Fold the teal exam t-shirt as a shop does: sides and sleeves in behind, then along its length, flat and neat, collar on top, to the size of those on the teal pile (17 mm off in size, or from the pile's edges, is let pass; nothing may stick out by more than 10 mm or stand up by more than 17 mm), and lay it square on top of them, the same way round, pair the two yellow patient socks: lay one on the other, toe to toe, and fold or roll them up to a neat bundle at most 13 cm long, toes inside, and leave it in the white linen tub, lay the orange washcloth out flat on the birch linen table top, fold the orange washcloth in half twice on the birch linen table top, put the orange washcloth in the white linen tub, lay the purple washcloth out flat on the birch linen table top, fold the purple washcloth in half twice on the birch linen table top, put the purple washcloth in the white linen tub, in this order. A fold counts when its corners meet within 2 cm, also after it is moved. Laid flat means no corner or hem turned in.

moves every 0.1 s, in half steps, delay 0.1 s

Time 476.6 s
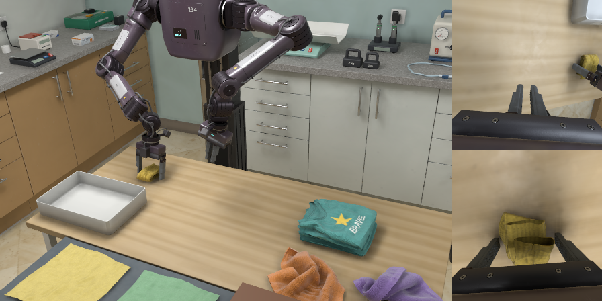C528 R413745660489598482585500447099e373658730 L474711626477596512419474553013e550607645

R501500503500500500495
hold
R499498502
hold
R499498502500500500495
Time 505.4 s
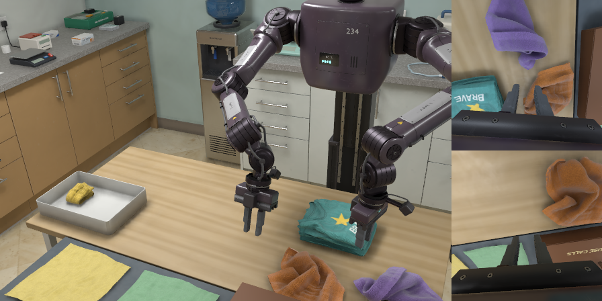C528 R507712522486596477584500446026e496640610 L578710504492600505432498427027e645613533

hold
hold
R499498502
R499498502
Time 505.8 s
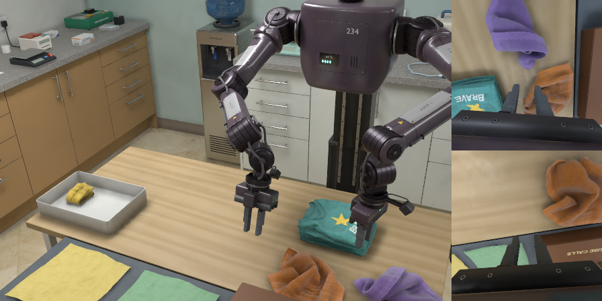C528 R506712523486596477584500446026e496640611 L578710504492600504432498427027e645613533

R499498502
hold
hold
R504498500 L490498493503486503500
R509498495499502502500 L480498485505472504500
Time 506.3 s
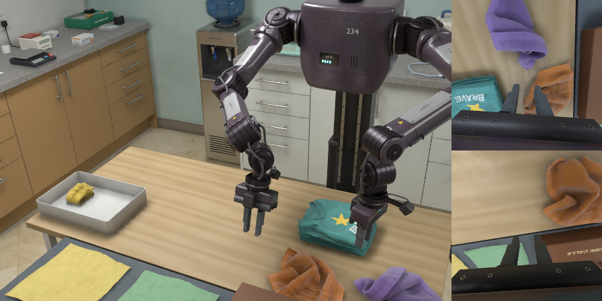C528 R506712522486596477584500446026e496640610 L578710504492600504432498427027e645613533

R511498494 L478498481505468504500
R511498494500502500500 L478498480505468504500
R511498494 L479498482505470504500
R511498494498502499500 L480498485502470505500
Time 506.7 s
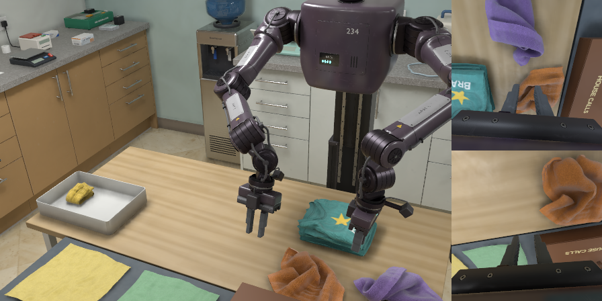C528 R508712520485596478584500445026e498639608 L573710500488599506450499413027e641615533

R511498494 L480498485502470505500
R511498496499502502500 L481498483502470505500
R509498495499504502500 L481498483502470505500
R511498496 L482500486500472504500
